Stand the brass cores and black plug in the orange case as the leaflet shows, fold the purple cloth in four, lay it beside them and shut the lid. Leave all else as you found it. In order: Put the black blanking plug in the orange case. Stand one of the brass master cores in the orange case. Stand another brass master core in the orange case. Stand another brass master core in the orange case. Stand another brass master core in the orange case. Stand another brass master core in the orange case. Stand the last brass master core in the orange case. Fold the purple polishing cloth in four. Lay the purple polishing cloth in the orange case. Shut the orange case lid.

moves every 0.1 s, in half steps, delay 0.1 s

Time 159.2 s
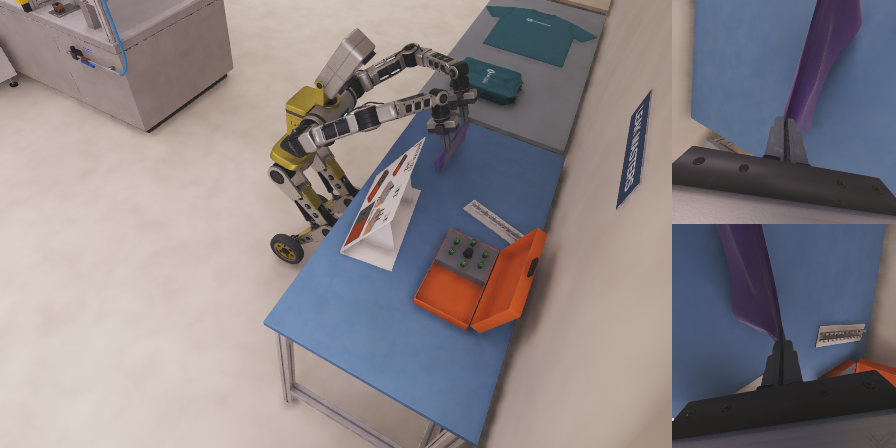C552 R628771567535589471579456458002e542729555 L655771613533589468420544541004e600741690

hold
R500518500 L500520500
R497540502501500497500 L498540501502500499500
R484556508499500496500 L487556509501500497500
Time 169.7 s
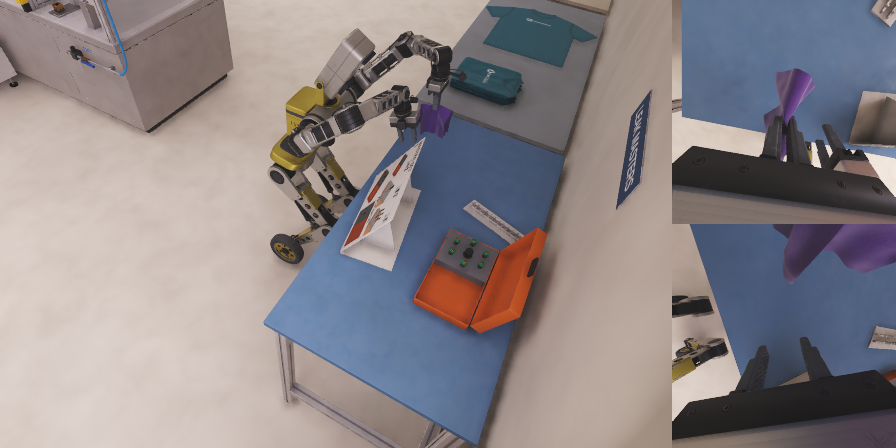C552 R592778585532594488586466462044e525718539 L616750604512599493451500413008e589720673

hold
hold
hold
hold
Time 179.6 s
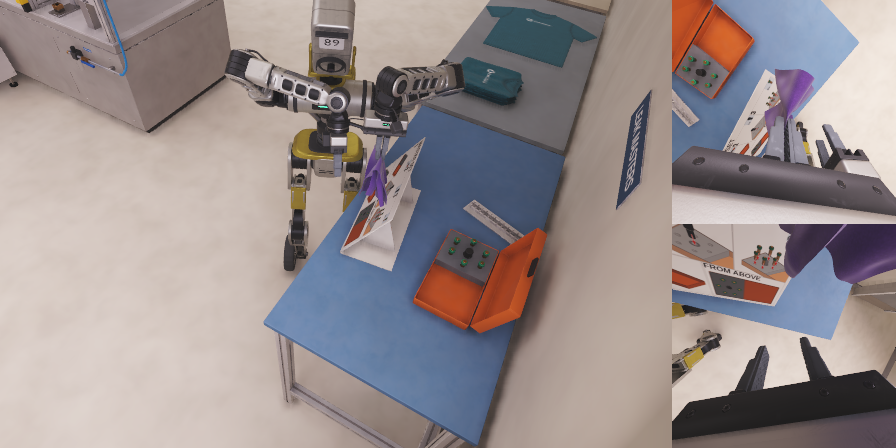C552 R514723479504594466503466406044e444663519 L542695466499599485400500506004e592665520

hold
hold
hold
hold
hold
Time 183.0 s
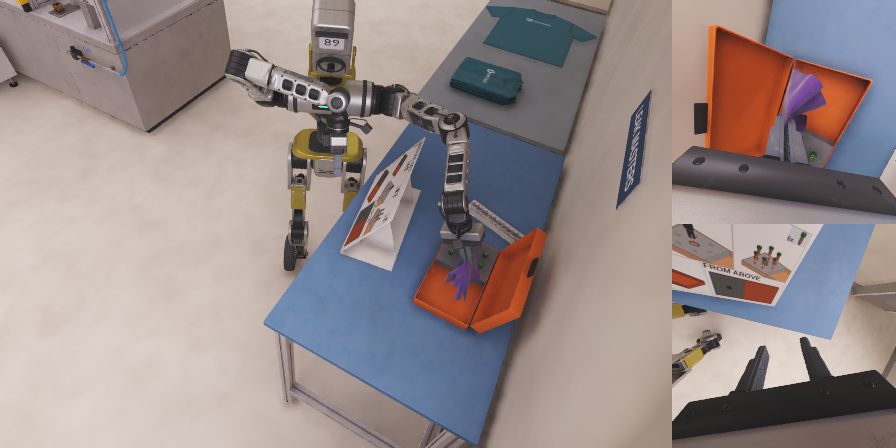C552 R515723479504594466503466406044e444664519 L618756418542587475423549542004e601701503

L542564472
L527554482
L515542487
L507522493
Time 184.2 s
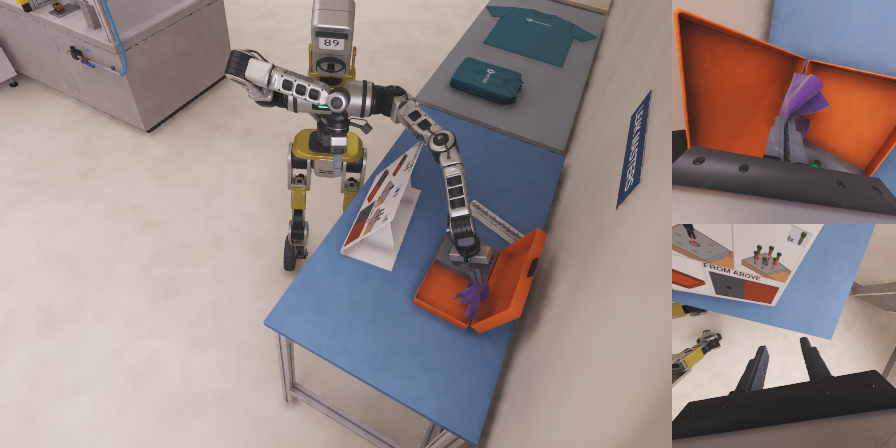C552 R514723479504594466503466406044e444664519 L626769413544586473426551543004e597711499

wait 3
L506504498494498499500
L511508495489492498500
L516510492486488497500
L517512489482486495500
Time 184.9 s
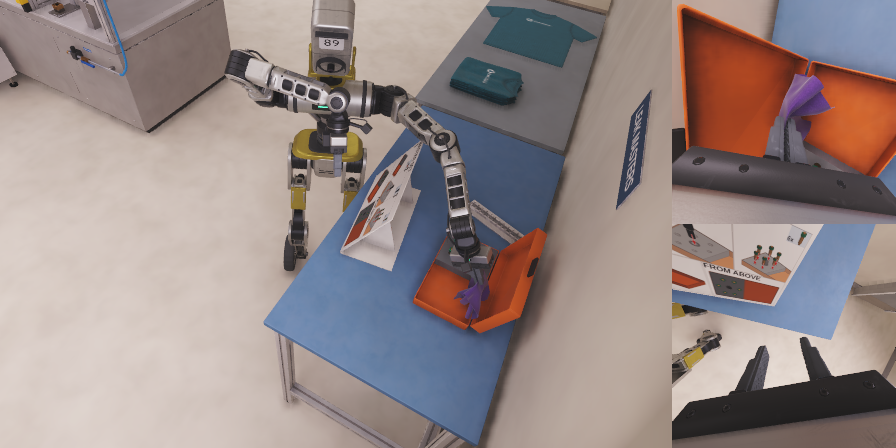C552 R515723479504594466503466406044e444664519 L627770412546584470425554537004e598712500

L517516489479484495500
L512520492483486497500
L493524504494494499500
L471526517504504499500e516502506
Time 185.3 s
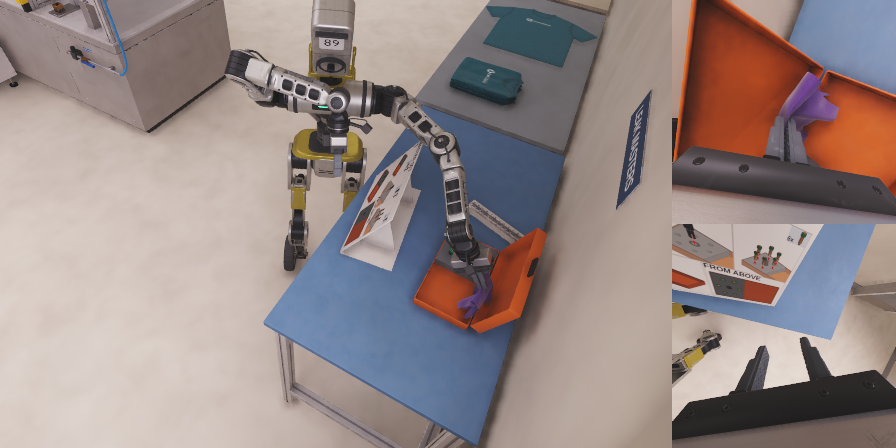C552 R515723479504594466503466406044e444664519 L629775411551579465423560522004e599714500

L456522525511508502500e517500508
L450524529515510504500e513496508
L446532531515510504500e508496504
L447540533512508504500
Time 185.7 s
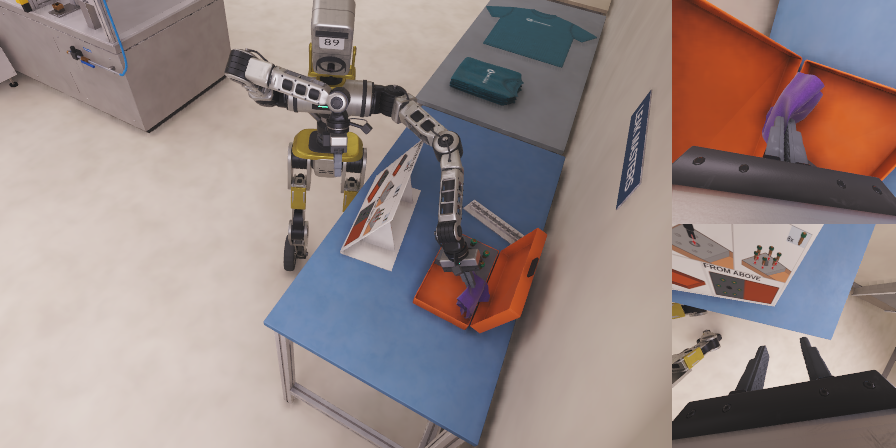C552 R514723479504594466503466406044e444663519 L618781417547583469424556533004e602713502

L451546531509504503500
L452550530508502504500
L455552526506502506500
L460552522506502506500
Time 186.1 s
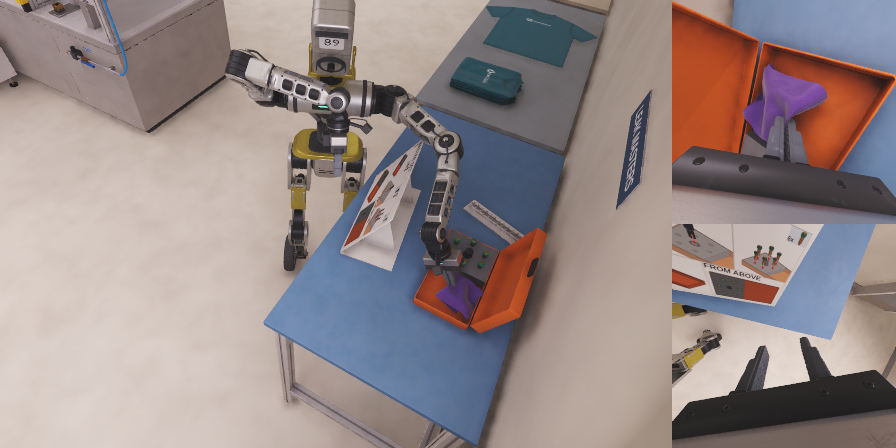C552 R514723479504594466503466406044e444663519 L609790423544585473423552538004e602715502

L467544520
L476532514502500503515
L486518507
hold
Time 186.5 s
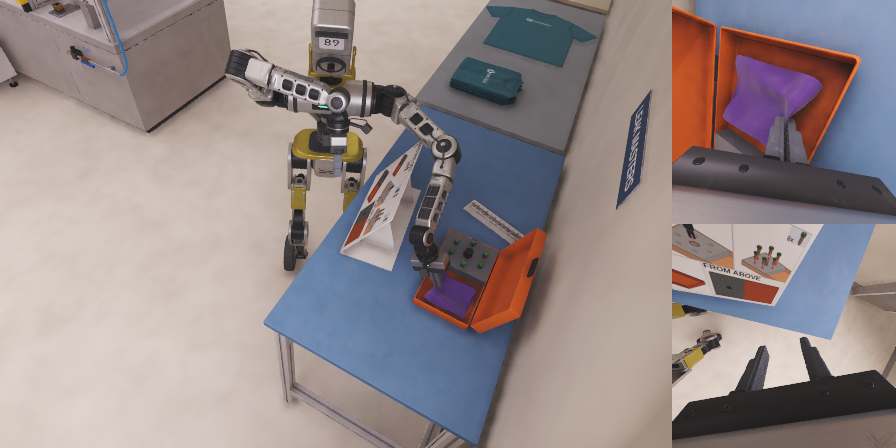C552 R514723479504594466503466406044e444663519 L603799427542587475422549540019e601718501

hold
L500492500
L497460502
L495426503502502499500
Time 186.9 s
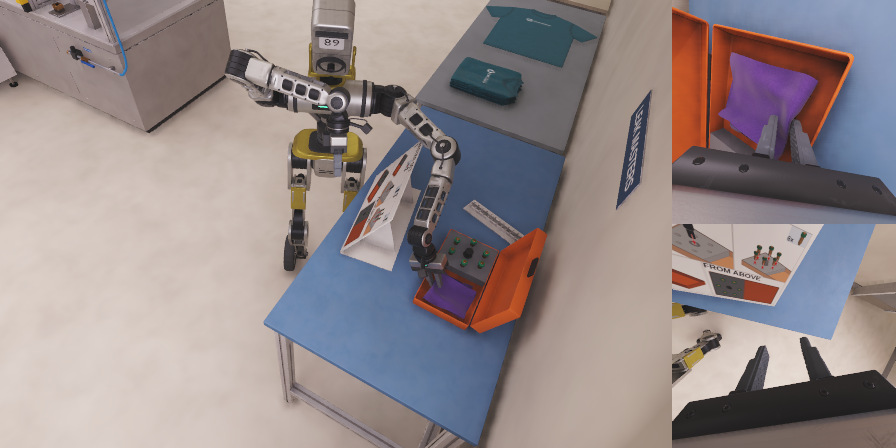C552 R514723479504594466503466406044e444663519 L602797427542587475422548540019e602716502

L495412503504506499500
L495418503506508498500
L498450501503506498500
L500484500
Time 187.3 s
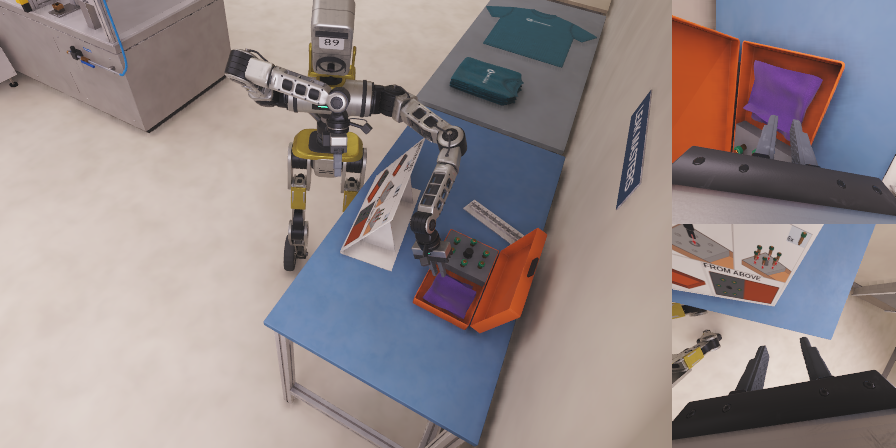C552 R514723479504594466503466406044e444663519 L601779428541588475424548544019e605708504

hold
hold
L513492498497490507540
L527482497492478513540
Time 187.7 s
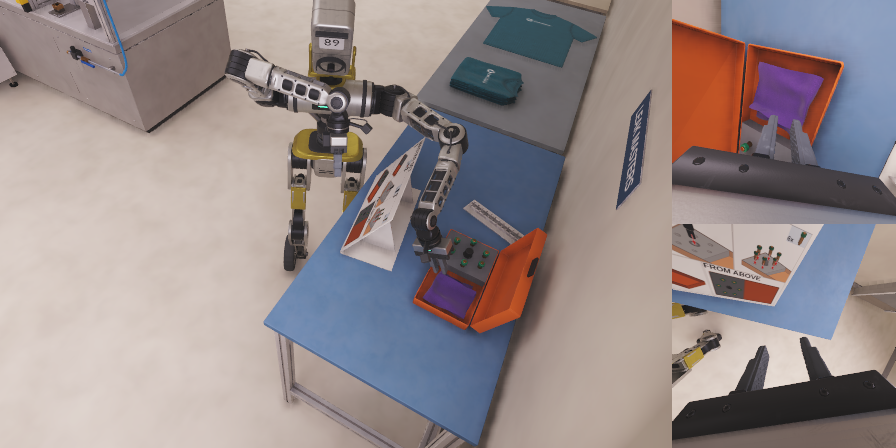C552 R514723479504594466503466406044e444663519 L602778427541588476423547542026e605708505

L540472495485466517540
L549466491481458522537e519486518
L552462492478456522500e522490519
L555460492476456518500e524492522
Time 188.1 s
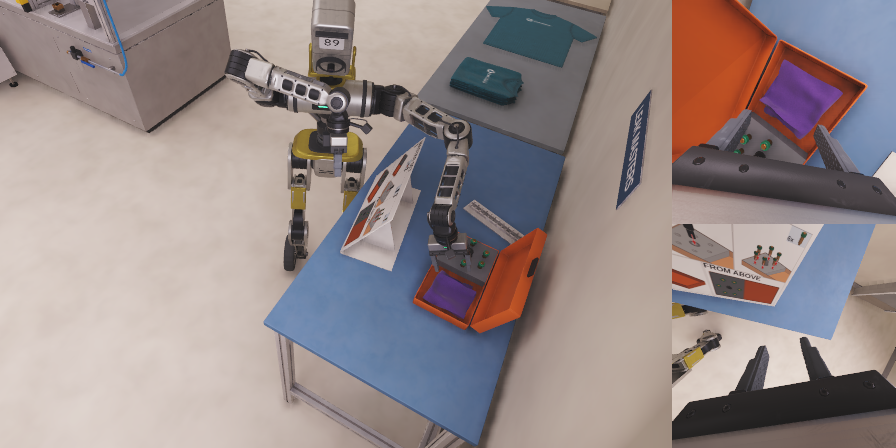C552 R514723479504594466503466406044e444663519 L612771426534590475408538511094e610706508

L557462491473456518500
L555462489471456515500
L555460492469456511500
L557458491470458508500
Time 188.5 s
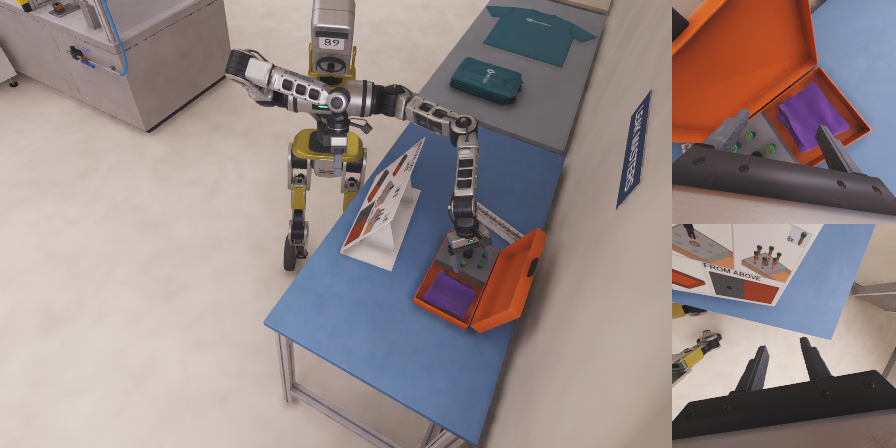C552 R514723479504594466503466406044e444663519 L625762424534588467407525472094e615705513

L558458490467458505500
L559460491467458501500
L559458491466458496500
L558456490467458493500
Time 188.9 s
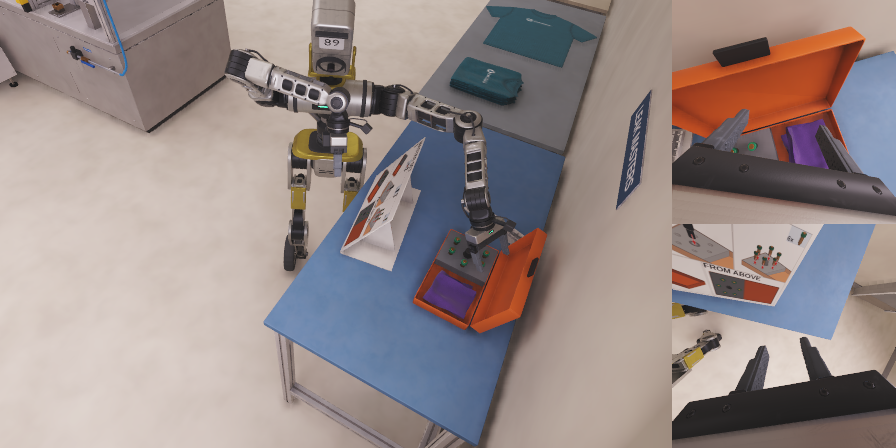C552 R515723479504594466503466406044e444663519 L638753422545579458422512439094e618703517

L561458490469458490500
L561458490469458487500
L550464493476466485500
L536474493484476487500
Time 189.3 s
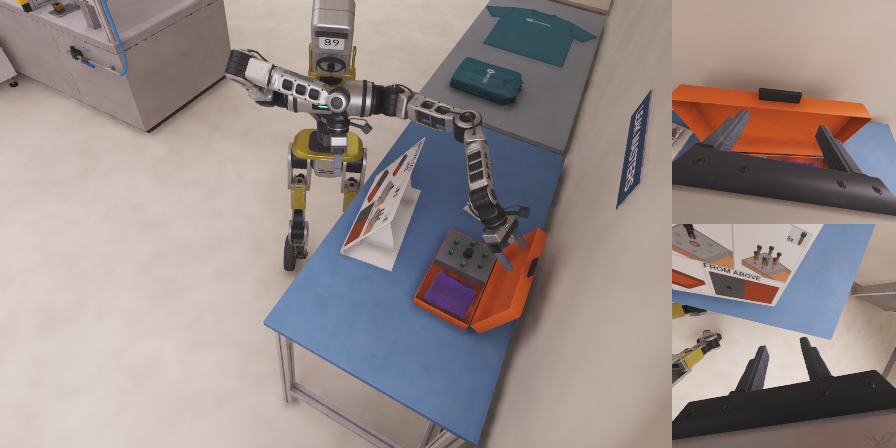C552 R514723479504594466503466406044e444663519 L650744420564564458444502417094e616703515

L519486497491486494500
hold
hold
L500500500
L503502498
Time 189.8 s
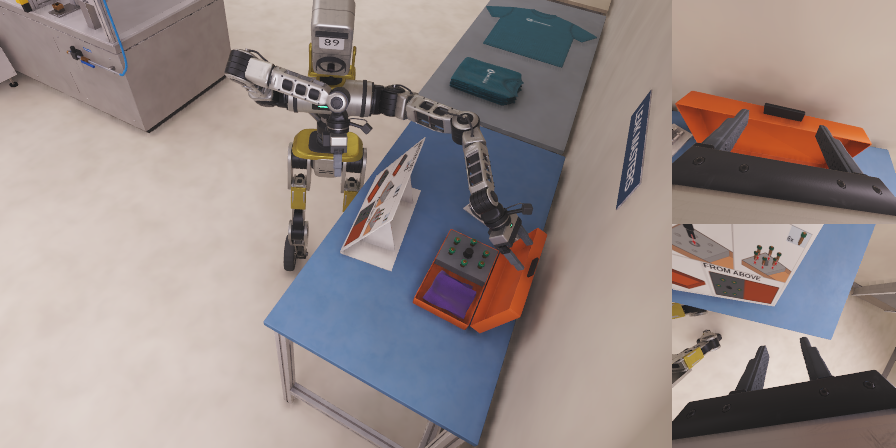C552 R514723479504594466503466406044e444663519 L653742420568561460450500414094e615703514

L515514490
L528526481501500497500
L532528479
L527524482
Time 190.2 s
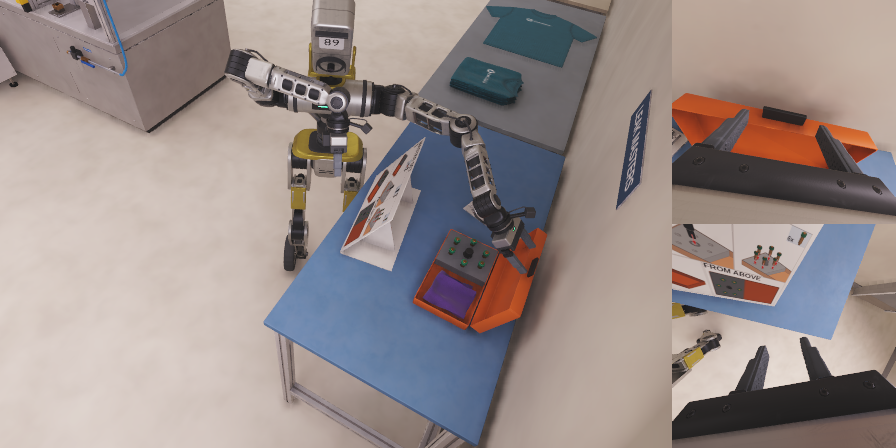C552 R515723479504594466503466406044e444663519 L657746417569560460450501414094e611707510

L518516488
L512510492
L508506497
L503502498
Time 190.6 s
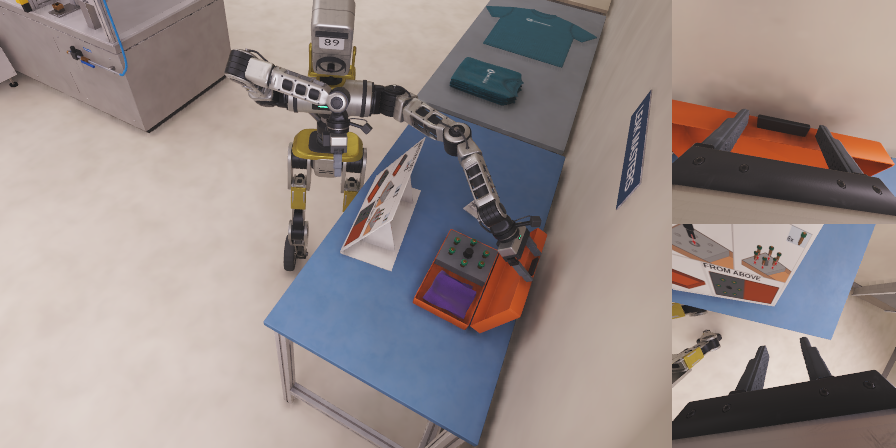C552 R514723479504594466503466406044e444663519 L661749414569560460449501414094e609710507

L502502499
hold
L500500500
L500500500500500500473
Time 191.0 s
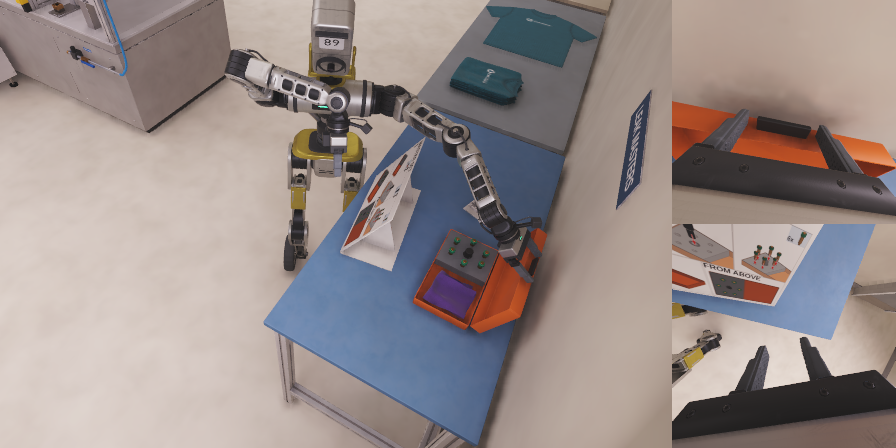C552 R514723479504594466503466406044e444663519 L661750414569560460449501414094e608710507

hold
hold
hold
L497498502501500502500
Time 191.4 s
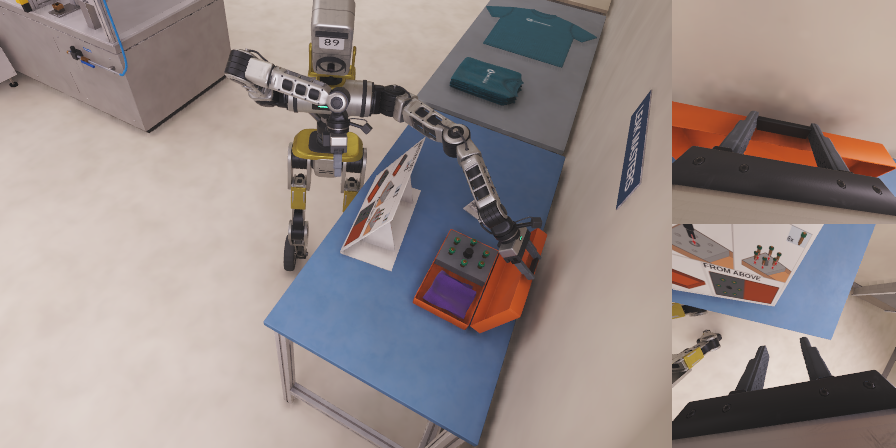C552 R514723479504594466503466406044e444663519 L661749414569560460449500414070e608710507

L479492512503500505496
L458486523505500511500
L434484537508502516500e534460540
L417486549512502521500
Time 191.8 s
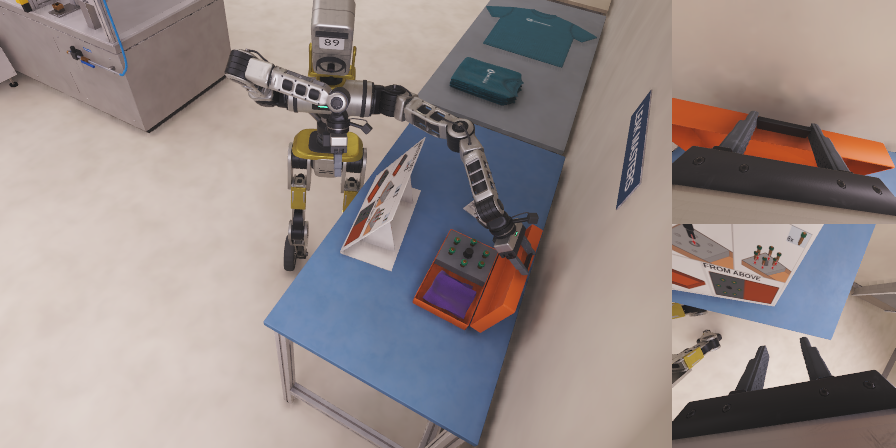C552 R515723479504594466503466406044e444663519 L653747419564566462449500414070e614704512

L409496554516500523500
L409508554516500523507
L412520552513500523506
L414528551513500523500
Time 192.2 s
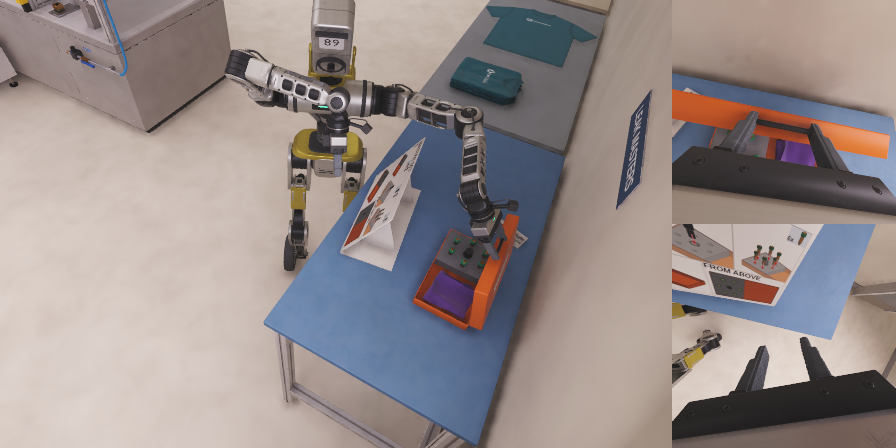C552 R514723479504594466503466406044e444663519 L630748432551580470449500414070e619701518

L417542549514500524500
L422550545514500524500
L427562542513500523500e505508504
L432572538514500522500
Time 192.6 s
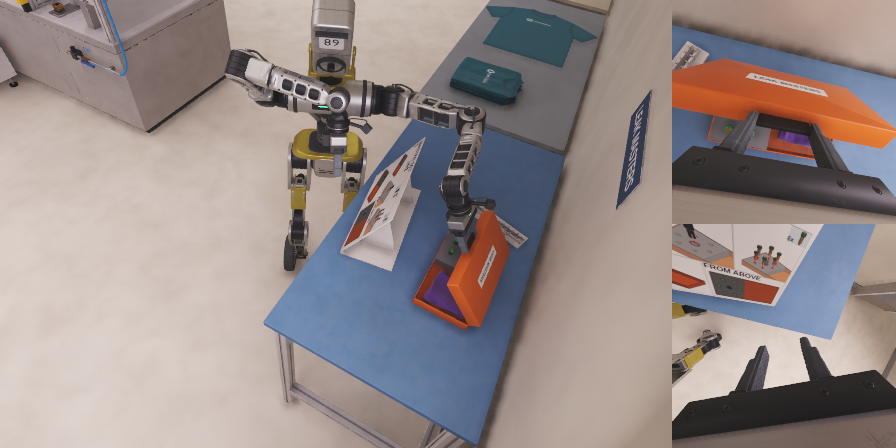C552 R514723479504594466503466406044e444663519 L615758441539589477449500414070e621702521

L441582535514500522500
L448588530513500523500
L459596525514500524500
L467596520513500523500
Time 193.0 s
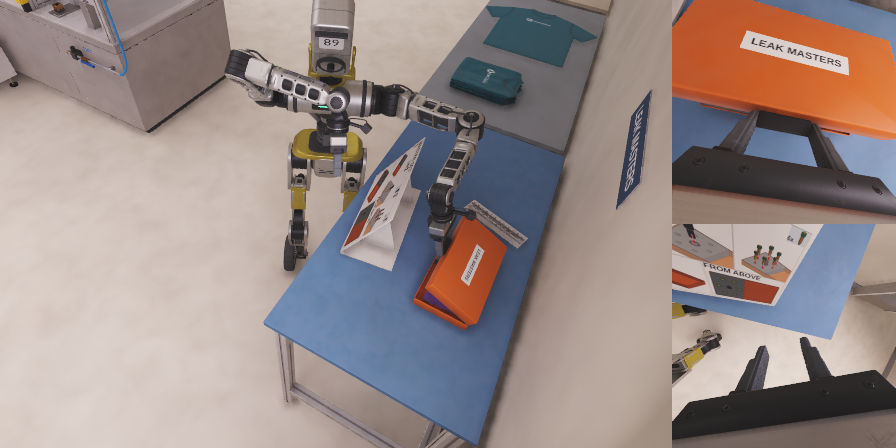C552 R514723479504594466503466406044e444663519 L603776449523596487449501414070e621708519

L479580512509500518500
L490558507508500512500
L495540503506500508500
L497528502503500508500
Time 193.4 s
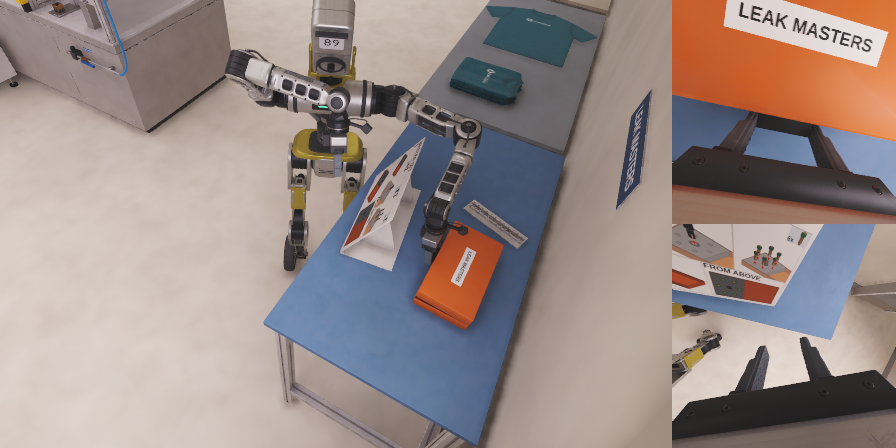C552 R514723479504594466503466406044e444663519 L600790451513599493449500414070e620714517

L498514501
L500504500500500500518
hold
hold
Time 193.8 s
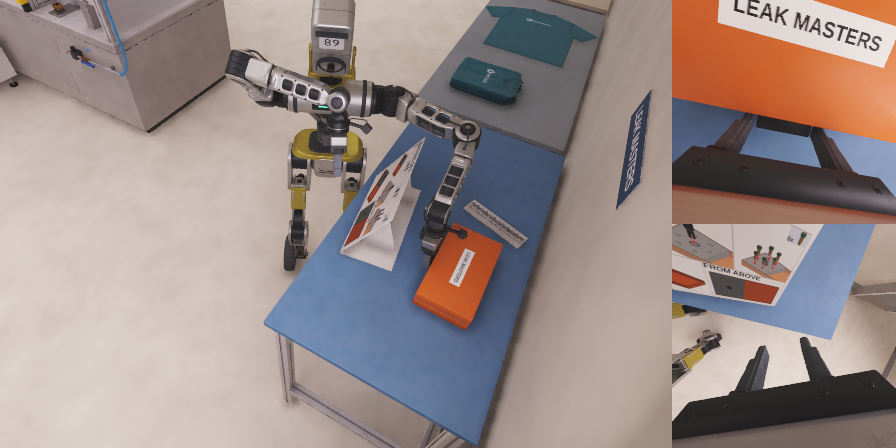C552 R514723479504594466503466406044e444663519 L599792451512599493449500414088e620714517

hold
L498494501
L486462507
L472430516e506468508
L466416521e505460511
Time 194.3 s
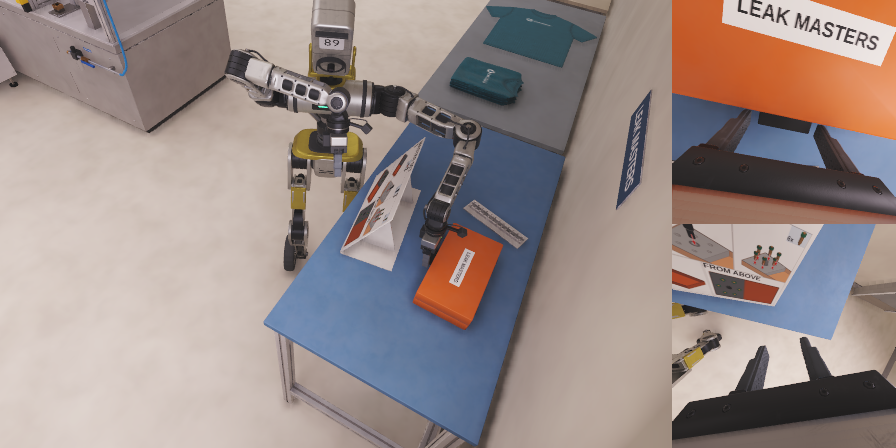C552 R515723479504594466503466406044e444663519 L597786452512599493449500414088e621711519

L469422518
L482452512
hold
hold
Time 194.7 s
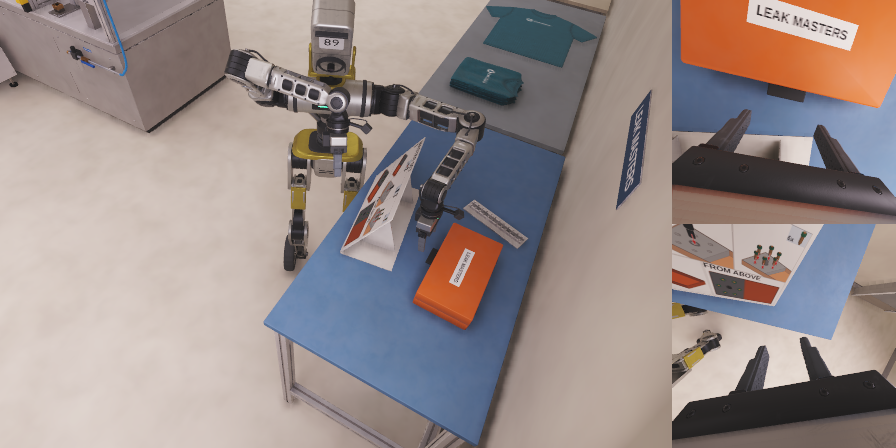C552 R514723479504594466503466406044e444663519 L592773455512599493449500414088e622706521

hold
L499500498
hold
L500500500
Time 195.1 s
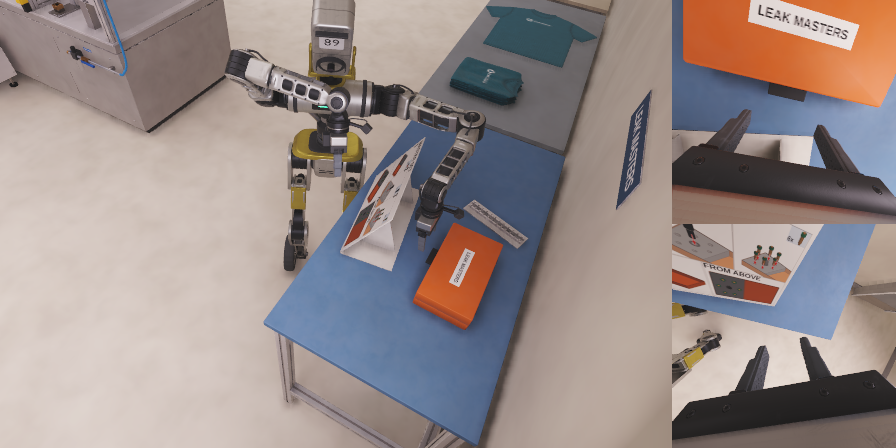C552 R514723479504594466503466406044e444663519 L592773455512599493449500414088e622706520

hold
hold
hold
hold
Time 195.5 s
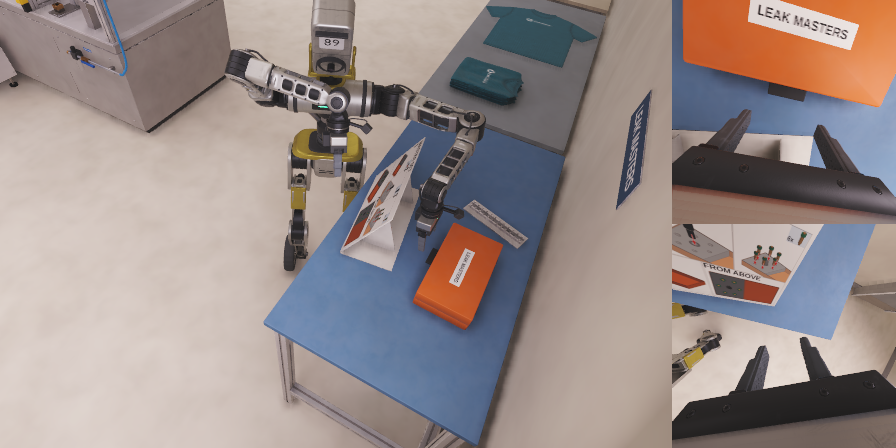C552 R514723479504594466503466406044e444663519 L592773455512599493449500414088e622706520

hold
hold
hold
hold
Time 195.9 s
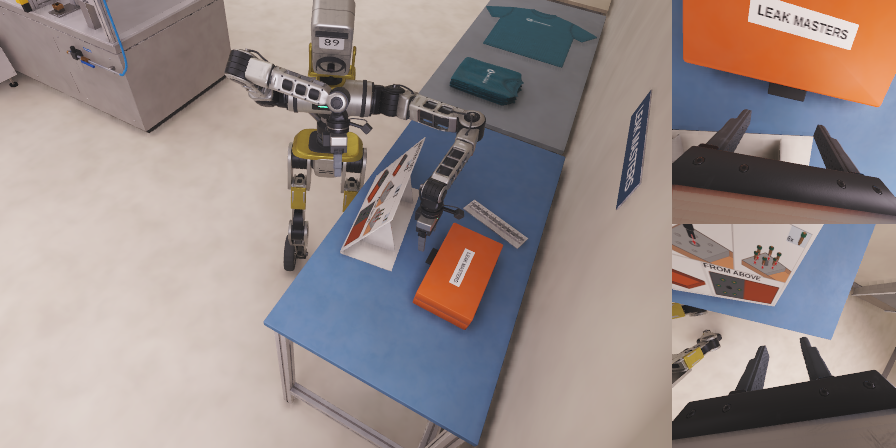C552 R514723479504594466503466406044e444663519 L592773455512599493449500414088e622706520

done
